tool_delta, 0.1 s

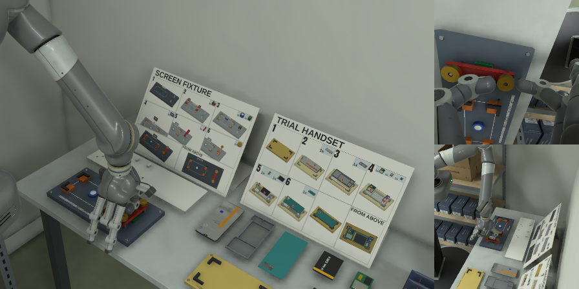R -192 915 907, 0 100 0, -44 0 -90, 29, tips 0 -28 157, 30 104 172, 0 24 159, -30 100 174. Base. Camera 964, 5 58 82, 100 -8 0

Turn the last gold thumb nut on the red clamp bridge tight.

R501500500500500452499t500501501i500514491m500501501r500520488
